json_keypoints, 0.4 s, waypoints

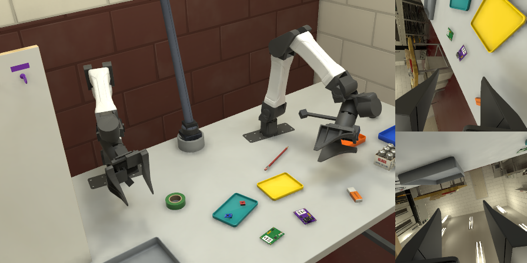R 355 -300 116, 93 13 -33, -12 99 7, 75. L 417 257 119, 47 -69 -54, -29 46 -84, 75. Camera 1344 -500 875, -81 32 -49, 40 91 -6
{"right": {"points": [242.9, -315.5, 156.5, 360.3, -346.6, 112.9, 349.4, -252.5, 120.0]}, "left": {"points": [359.9, 340.0, 184.3, 402.9, 278.7, 79.1, 430.3, 234.9, 158.8]}}

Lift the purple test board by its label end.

{"left": {"points": [411.8, 326.3, 182.3, 459.0, 273.1, 74.6, 447.5, 208.5, 143.3]}}
